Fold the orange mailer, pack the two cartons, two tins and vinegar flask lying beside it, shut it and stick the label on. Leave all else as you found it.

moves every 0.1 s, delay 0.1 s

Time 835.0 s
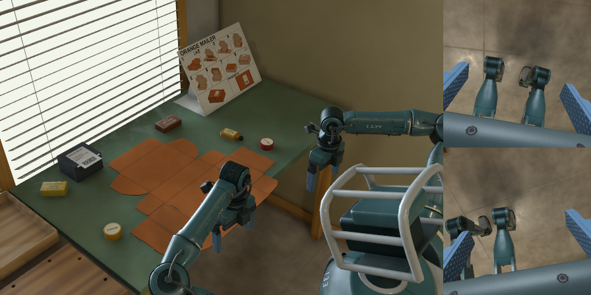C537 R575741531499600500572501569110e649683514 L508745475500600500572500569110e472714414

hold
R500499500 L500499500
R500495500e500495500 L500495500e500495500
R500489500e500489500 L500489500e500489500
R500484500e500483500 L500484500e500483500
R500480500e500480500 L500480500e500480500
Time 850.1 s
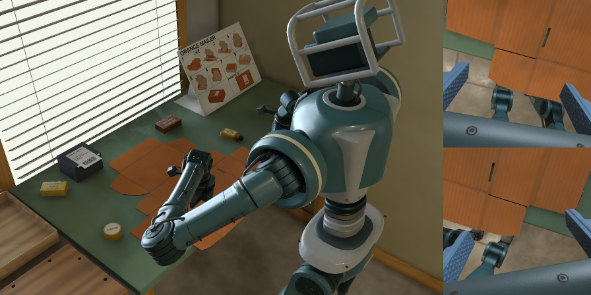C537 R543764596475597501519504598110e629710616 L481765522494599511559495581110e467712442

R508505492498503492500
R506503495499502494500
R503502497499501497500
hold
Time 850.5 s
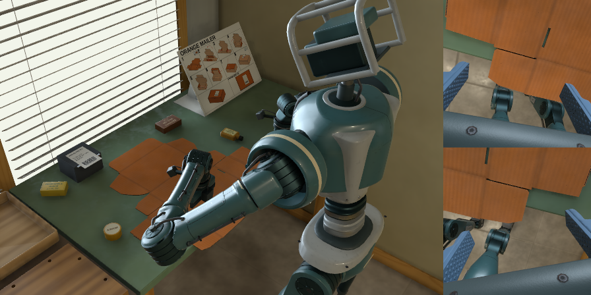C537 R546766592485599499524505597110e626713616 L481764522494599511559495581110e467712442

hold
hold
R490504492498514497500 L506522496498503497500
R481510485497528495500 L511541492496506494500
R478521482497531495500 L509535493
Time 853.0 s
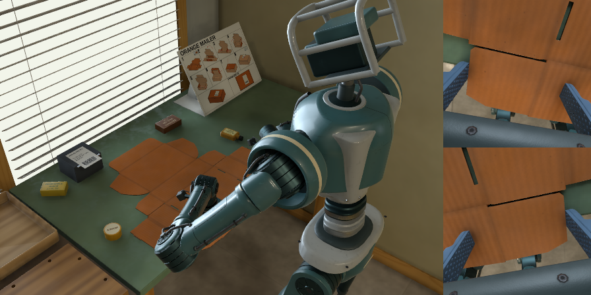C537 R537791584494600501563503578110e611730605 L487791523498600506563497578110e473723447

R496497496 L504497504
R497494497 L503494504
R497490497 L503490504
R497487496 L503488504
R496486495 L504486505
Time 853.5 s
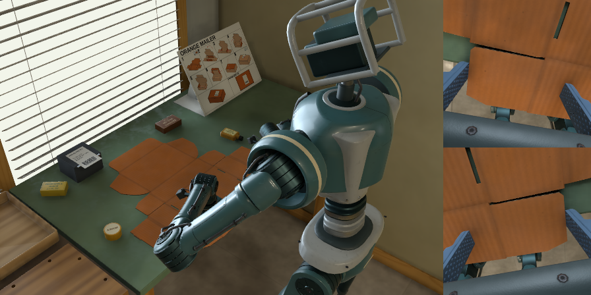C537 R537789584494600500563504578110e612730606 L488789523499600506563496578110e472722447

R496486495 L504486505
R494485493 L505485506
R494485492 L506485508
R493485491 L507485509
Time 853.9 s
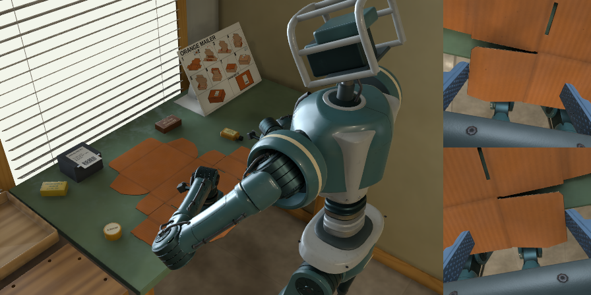C537 R536783583494600500563504578110e611729607 L489783524499600507563496578110e471721447

R493488491 L507487509
R495493493 L506492507
hold
hold
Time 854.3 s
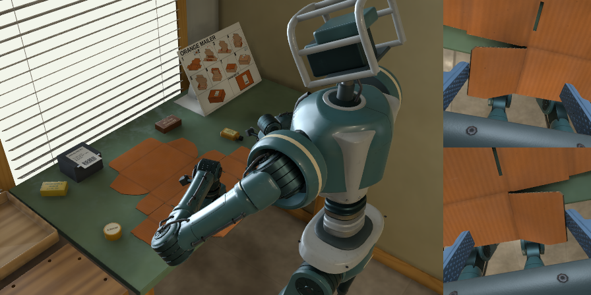C537 R534779581493600500563504578110e608729607 L490778526499600507563496578110e471721450

R498500498
R500500500499500501460 L500501499502500499460
R508503511497500503500 L492504490503499497500
R516508523495499504500 L483509480505499496500
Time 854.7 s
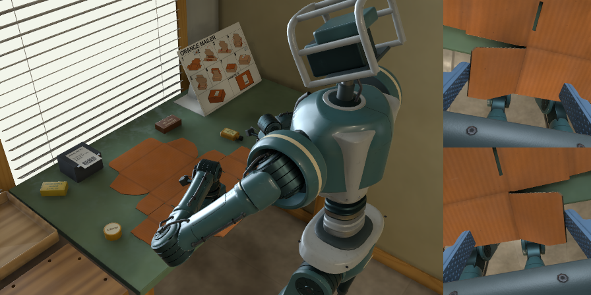C537 R535779581492600499563506578104e608729607 L490778526500600508563494577103e471721449

R519520525493499505500 L481520477506500495500
R514529518493500505471 L486528482506500495471e504491472
R505522507 L494522493504500497500
R496507497 L502507504502500499500
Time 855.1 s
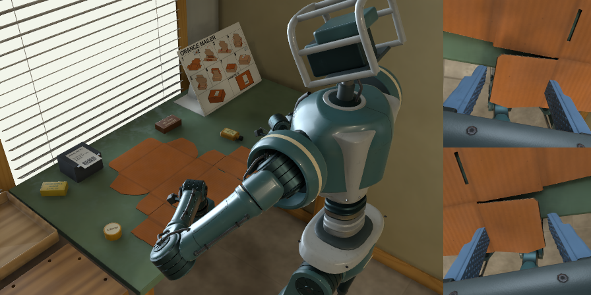C537 R541788590486598490562517577067e621724609 L484787518506599516562484577066e472717437

R493492492 L506493509
R493483492 L507484509
R491478488 L510478512
R489478485 L513477515
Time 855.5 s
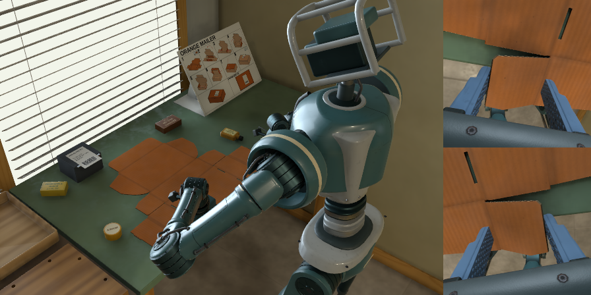C537 R539784588486599491562516577061e620725608 L486784521506598516562483577061e472717438

R486479482 L515478519
R484481480499500501496 L516481521501500499496
R483485478496500504500 L517485522504500497500
R484491478492500506493 L517491521507500494491
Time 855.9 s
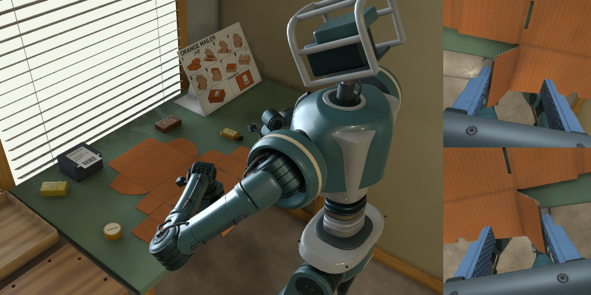C537 R533776580485598489562518577057e613727608 L492775528507598518562482577056e470719445

R484499479491500507500 L517499520509500492500
R484506480490500507494 L516507520510500492494
R485513481490500508500 L515514519510500493500
R486518483491500508496e504507492 L514518517509500493496
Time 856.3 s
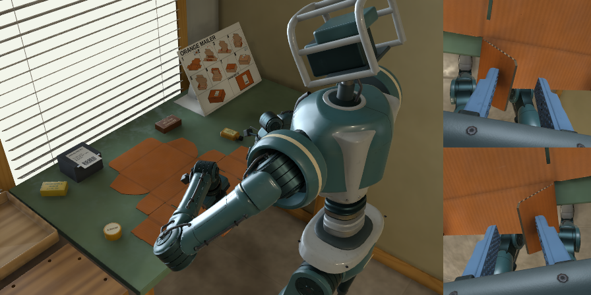C537 R527775572476595478559532574044e611731605 L498775536516595528559468574044e472722447

R489522485492500506500e503508492 L511522514508500494500
R491524489494500505500 L509524511507500495500
R495520493496500503500 L506521506
R498514497 L503514502501500499500
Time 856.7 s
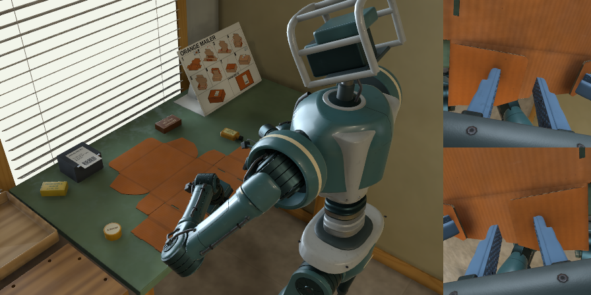C537 R521785566467589467556546569040e612734601 L503785542525588540555454569040e476727447

R499507499 L501508501
R499502500 L501504500
R501487502501500498500 L499488498498500500500
R504470505503500497511 L497471495497500502510e489488501
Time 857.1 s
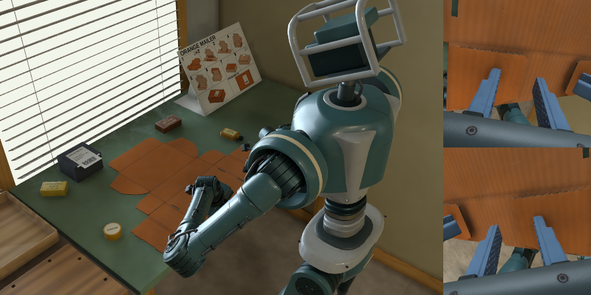C537 R521786565467588467555547569040e612735600 L503786542525588540556454569040e477728447

R508458511507500495500 L492458491494500505500e484481503
R512458515510500493520 L489457486490500508523
R513460516513500490500 L488459485487500510500
R509465517514500489540 L485464488487500511540
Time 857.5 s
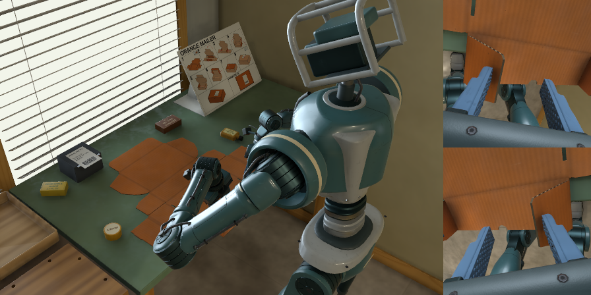C537 R525770570475594477559534573063e610730605 L500769538517594529559467574063e472722448

R492483528512500493540 L471482501491500509540
R476501541509501498538 L455501514496499508537
R467511549507501501500 L445511521499499507500
R466513550506500502500 L444512523501499507500
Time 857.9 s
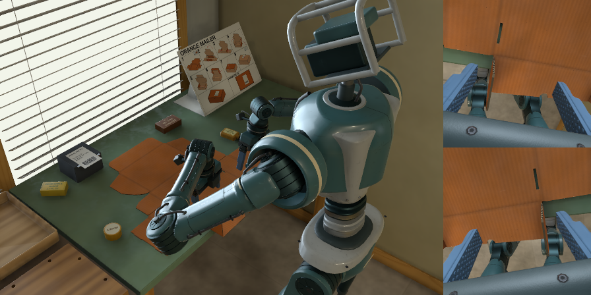C537 R522764581482598491561518577090e601726609 L489763538505598519562482577091e467717455

R466512550507500502500 L444512522501499507500
R466512550507501502500 L444512521501500507500
R466512549507501502500 L444512521501500507500e496493520
R466513550507501503500 L444513522501499507500
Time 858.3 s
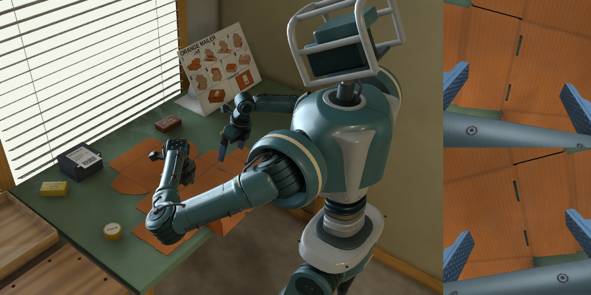C537 R506770604480598501562512578110e593724610 L462769549495598520563487577110e466716462

R467516549507501503500 L445515521501499507500
R469521545507501502500 L450521520501499507500
R476534532505500502500 L463534515500500506500
R485544518503500502500 L479544509500500504500
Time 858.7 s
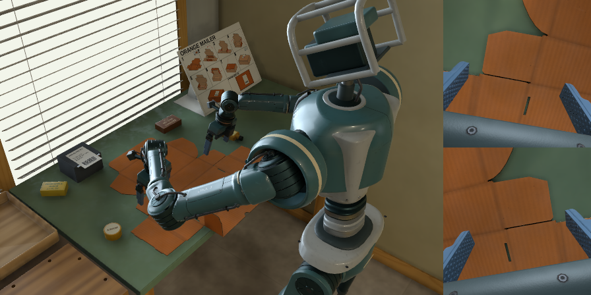C537 R493777623477597510562507578110e581721609 L441777557486597521562493578110e466714472

R494538508502500501500 L492538504
R498523502 L498524502
R497510496 L503510504
R495504492e495499498 L506503507
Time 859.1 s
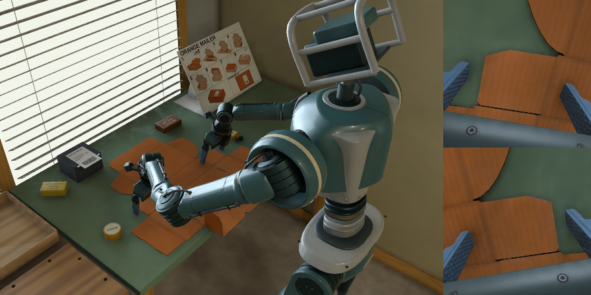C537 R491790626476596512562506578110e576724604 L437790559484597520562494578110e471718479

R491503489 L509503510
R490502488 L510503512
R493502491 L508502509
hold
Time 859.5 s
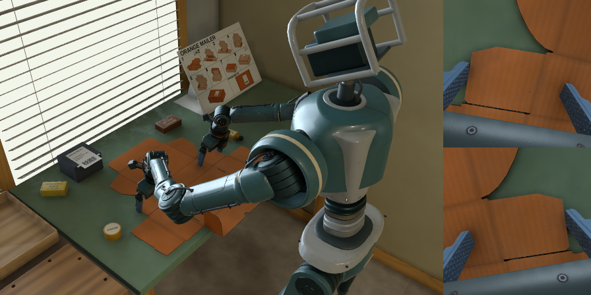C537 R489791624477596513563504578110e573723603 L439790562482597519562496578110e472719482

hold
R497498496 L504499504
R497495497 L504496504502500498500
R497491497 L504491504
R497488496 L504488504
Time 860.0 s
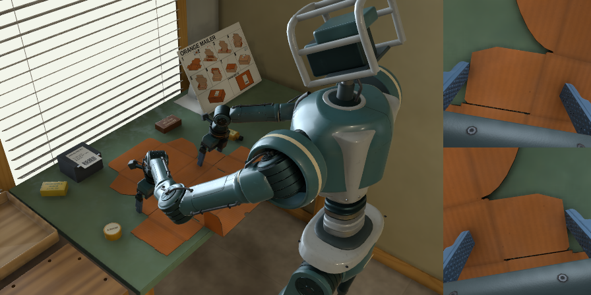C537 R488790624477597513563504578110e573723603 L439790562482597519562496578110e472719482

R496487495 L504486505
R495486494 L505486506
R494485493 L506485508
R494485491 L507485508e496493501
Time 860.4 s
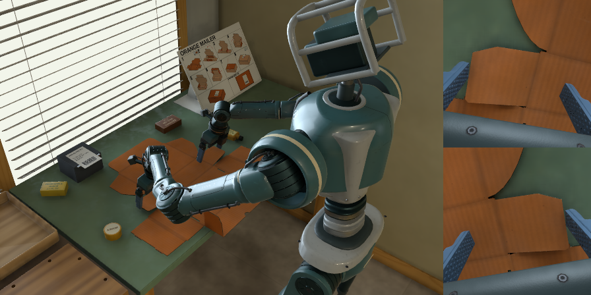C537 R488785623477597513563504578110e574722604 L440785562483597519562496578110e470717481

R493486490 L508485510
R493488490 L508488510
R494493492498499501500 L507493507
L505498505
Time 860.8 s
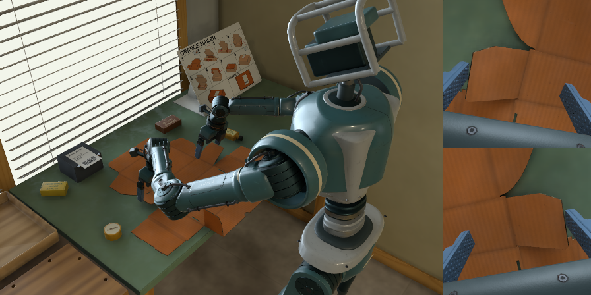C537 R486779621477596513563504578110e573721605 L441779564482597519562496579110e469714482

hold
hold
hold
R507505509496499503460 L494505492504500497460
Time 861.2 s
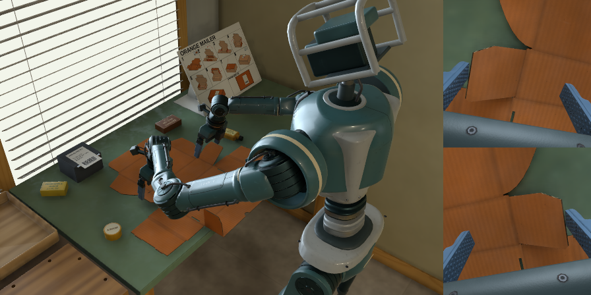C537 R486778621477597513562504578110e573720605 L442778565482597519562496578110e469714482

R516510521494499505500 L485510480506500495500
R519522525493500505500 L482522476507500494500
R514529519494500505465 L486529482507500495465
R504523508496500504500 L494522494505500497500
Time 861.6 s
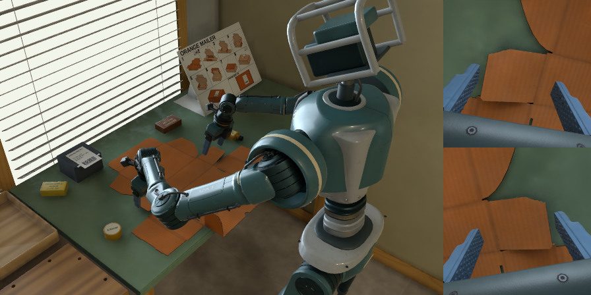C537 R491782627472596506561512578087e579722607 L437782559487596525562488578086e468716475

R495507499 L500506505
R492492492 L505492510
R493483491 L506484509
R490478487 L510478513
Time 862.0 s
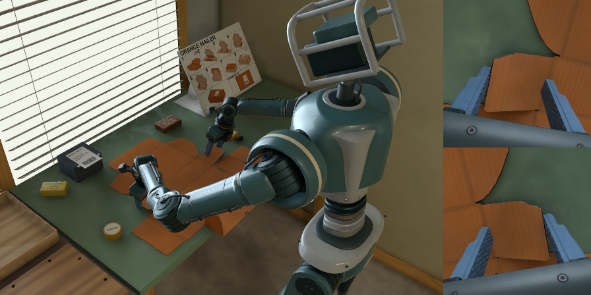C537 R491786628469595504561517577062e579723606 L436786559490595529561483578062e469718474

R487478484 L513477517
R484479480e490493501 L516479521
R484481478499500500495 L517481522501500499495
R485486477495500503500 L519486521504500496500e500496509
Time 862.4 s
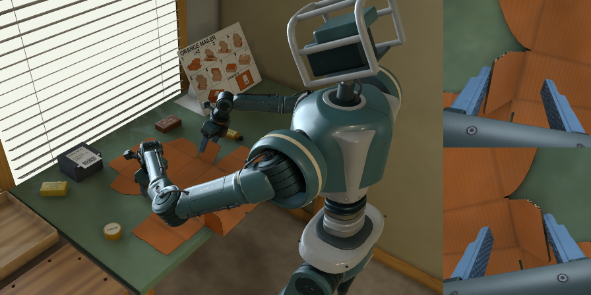C537 R485777622469595503561517577061e577721607 L441777565490595529561483577060e468716477

R485491476492499506492 L520491520507500494491
R486499478491500507500 L518499519509500493500
R485506480491500507493 L517507519510500492493
R486514481490500507500 L514514517510500492500
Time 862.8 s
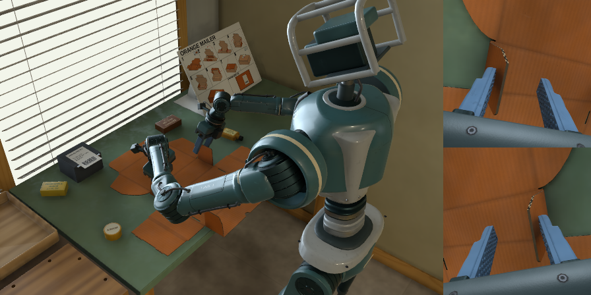C537 R479774613462592494559530575047e574722605 L449774574498592539559470575047e469716480

R487519483490500507496 L513519517509500493497
R489523486492500507500 L511523514508500494500
R491524489494500506500 L509525511506500495500
R495520493 L505521506
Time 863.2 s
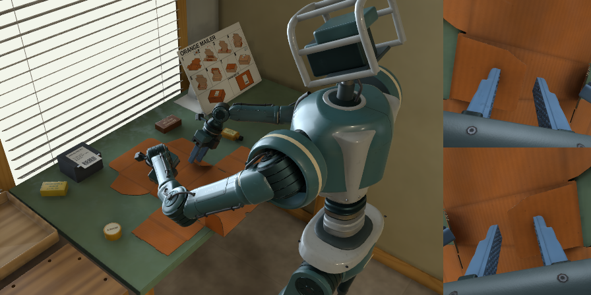C537 R474783606453586482555545570040e573726600 L454782580507586550555455570040e474721482

R497514497 L503514503
R499507499499500500500 L502508501501500500500
R499503499 L501505501500500500500
R501488501501500498500 L500490499498500500500
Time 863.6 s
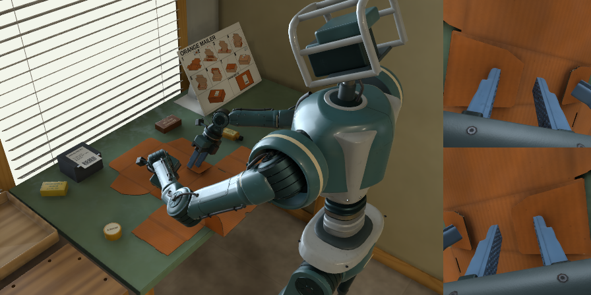C537 R473786605451585481555547569040e571728597 L455785581507585552555453569040e476723484

R504471504503500497510 L497472496496500502510
R508458511507500495500 L491458490494500505500
R512458515510500493521 L488456485491500508521e481476493
R512460516513500490500 L488459485488500510500
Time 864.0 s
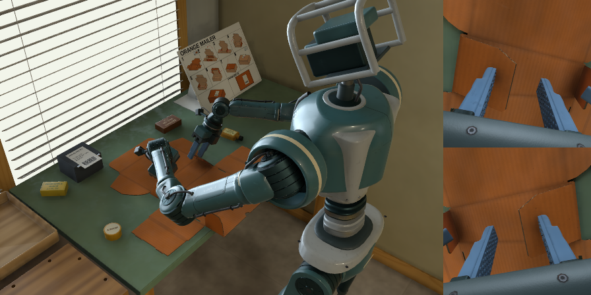C537 R476774608456589487557539573054e573725601 L453773578503589545557461573054e472720482

R514464515513500489540 L490464484486500510540
R528478513509500490540e510486516 L494479470488501506540
R544495513504499491538 L497495453491501502538
R554506513501499492500 L499505443492501499500
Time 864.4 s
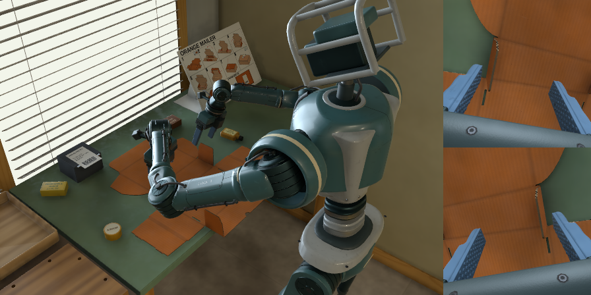C537 R485762614470595501561519577086e574718608 L449762568492595530561481577086e466711480

R554506512500499493500 L500505443493501498500
R555506513499499493500 L500505443493501498500
R555506513499499492500 L500506443493501498500
R554510513500500492500 L499509444493500498500
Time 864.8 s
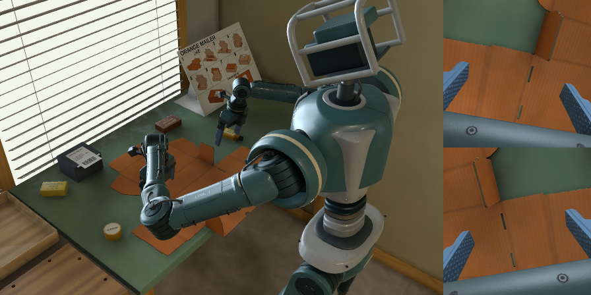C537 R508764619479598501561513578110e591718614 L449763544494598520561488578110e464711461

R551516511500500493500 L500515447493500498500e501493462
R542528509500499494500 L500527457494501498500
R529539506500499496500 L500540470496501499500
R514549503 L500549484
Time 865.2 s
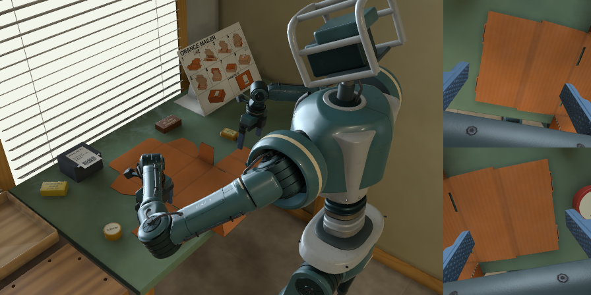C537 R527773623488599501562507579110e607718616 L449772524497599512562493578110e464709445

R504550501500500499500e498512491 L500550494499500500500
R500538499 L501539499
R499522499 L501523501
R498510497 L503509504
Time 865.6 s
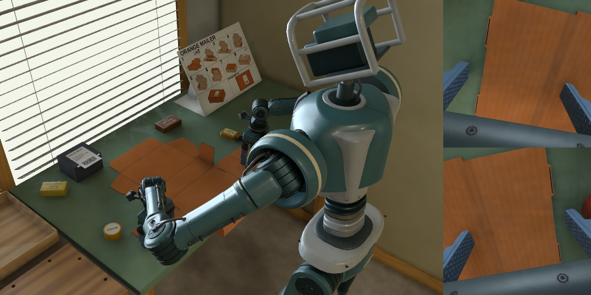C537 R529789624490599501562506579110e608722613 L449789522497599510562494578110e468715445

R495505494 L506504508
R492504490 L509504512
R490503487 L512503514
R492503489 L509503511
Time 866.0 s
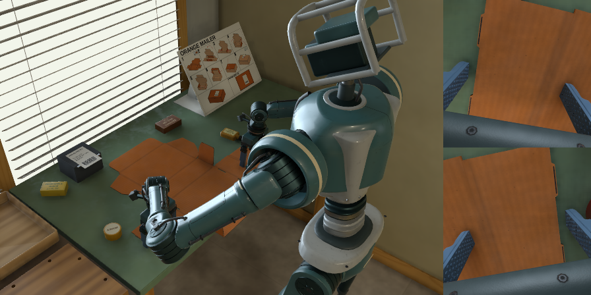C537 R529791623491600503562503578110e606723612 L450791523495600508562497579110e468716448

hold
hold
hold
R498499496 L504499504
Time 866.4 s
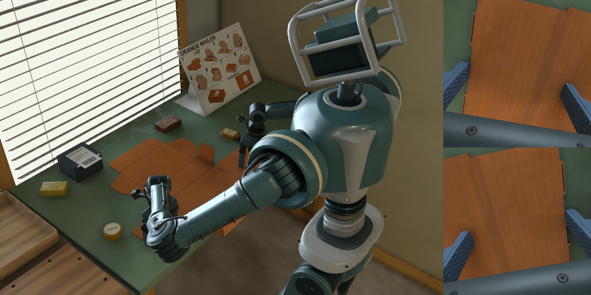C537 R527791621491600503562503578110e605724611 L451791524495600508562497579110e468717449

R499496496497500502500 L504496503
R499493496 L503493503
R499491497 L502491503
R501495500 L499495499
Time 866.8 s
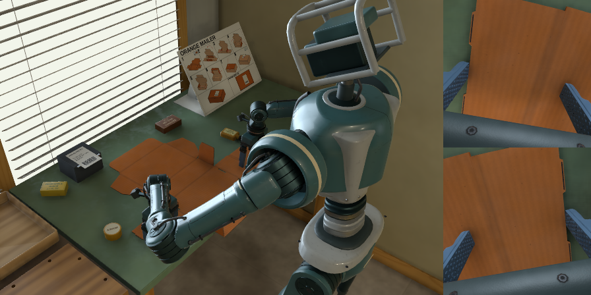C537 R528789621491600502562504578110e606723612 L452789525496600509562495578110e468717448

R503501504 L496501496
R504507505 L496507495
R500509501 L500508500
R496506496 L504505504
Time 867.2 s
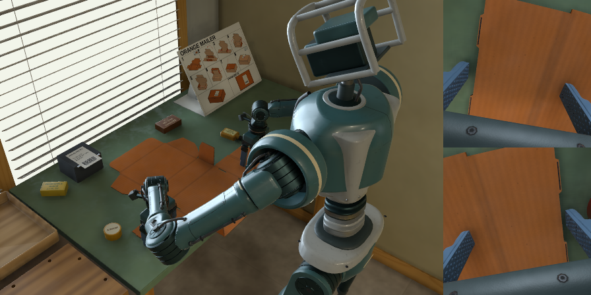C537 R529790622490599501562506578110e608723612 L451790523497599510562494578110e468716447

R494502494 L505502507
R494498493 L506499507
R496495495 L504495504
R497490496 L503490503
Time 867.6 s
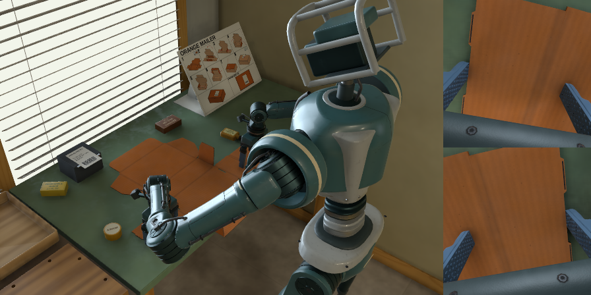C537 R528790621491600502562504578110e606724611 L452790525496600509562495578110e468717448

R497487496 L503487504
R496486495 L503486506
R495485494 L504485507
R494484492 L506483508
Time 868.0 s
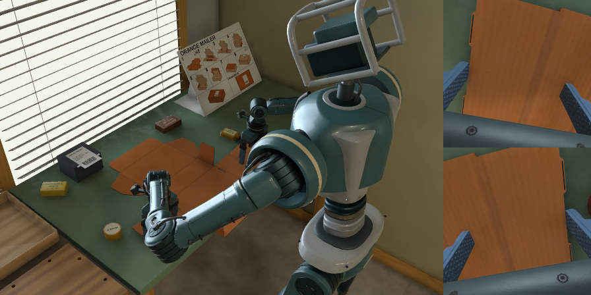C537 R528785621491600502562504578110e607722612 L452785525496600509562495579110e468716448

R493483491 L508482509
R493481491 L507481509501501499500
R493478492499499501490 L507478509501501499490e494492504
R494476492 L507475509
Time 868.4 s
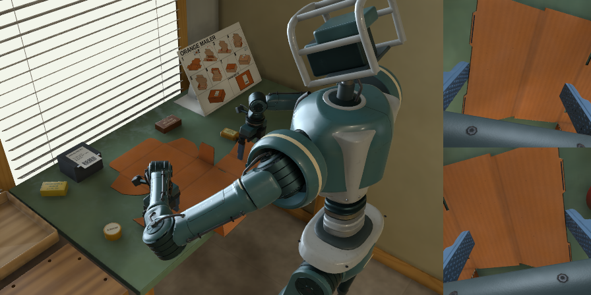C537 R526778618490600502562505578110e606721613 L454778527496600509562496578110e467714448

R494474491498500502476 L507474509502500498477
R492473490496500503500e497492505 L508473510504500497500
R491473489496500503480 L509473511505500497480
R489474486496499503500 L511474514505500496500
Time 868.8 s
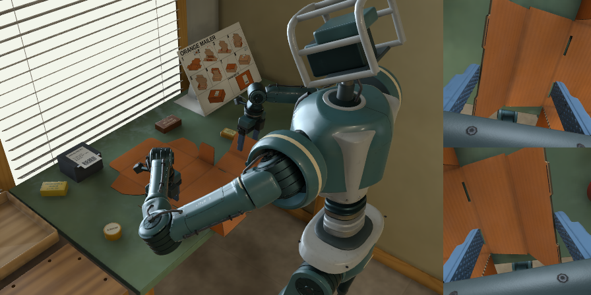C537 R523767615488599499562508578083e605719615 L456767530498599512562492578083e464710449

R486477481495500503480 L514476518504500496480
R482479477495500504500 L517479522505500496500
R480483475494500505481 L520483526506500495481
R478487472492500507500 L522487528508500494500
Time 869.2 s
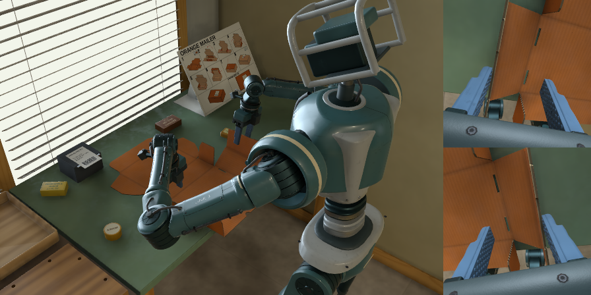C537 R517758607483598493561516577055e600718616 L462757538503598518561483577055e463709452

R477491470489500508488 L524491531510500492488
R476496468488499509500 L525497532512500490500
R475501468487500510500 L525502532513500490500
R475507469487500510500 L524508530513500490497
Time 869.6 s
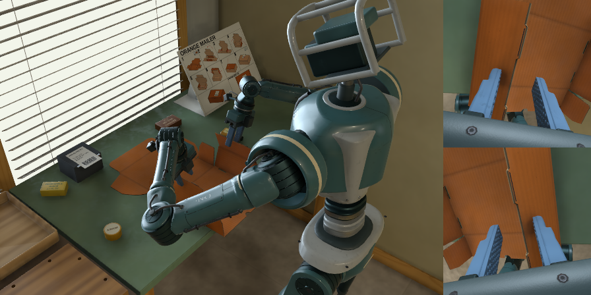C537 R508754597474595481559532574039e595721613 L471754549513594530559468574039e465713458

R479510474489500509500 L521510526511500491500e508513506
R487508484493500506500 L513508516507500495500
R497502496498500502503 L503502504502500499504
R510492513504500497503 L490492487496500503500
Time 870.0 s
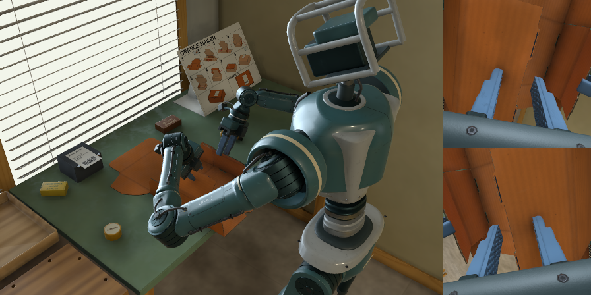C537 R500757586463586467554550568038e593727608 L480757560524587544554451568035e468718461

R521485527509500493508 L479485474492500507510
R527486535513500490500 L472486465488500510500
R530493538514500489514 L469492462486500511508
R530499538513500490500 L469498462487500510500
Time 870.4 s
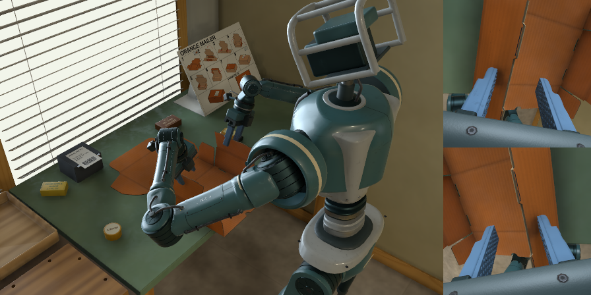C537 R509753597472594479558534574052e596722612 L471752549514594532558466574052e465713457

R529501537511500491504 L471500464489500508504
R523492530508500493500 L477492470491500506500
R515483520506500495540 L486483477493500505460
R496486495504500497540 L508485484496500503460
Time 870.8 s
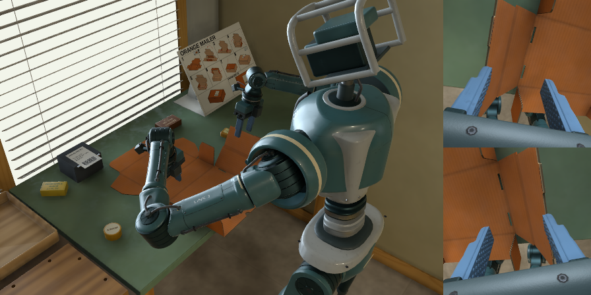C537 R519750611483598493561516577065e601716617 L460750535504598518561483577060e463707451

R478498471502500498540 L531495488499500501460
R470512460502500498532e462509489 L542504490499500501460
R471522461503500497500 L542507489499500501460
R473528464504500496500 L541512489499500502500e504507496
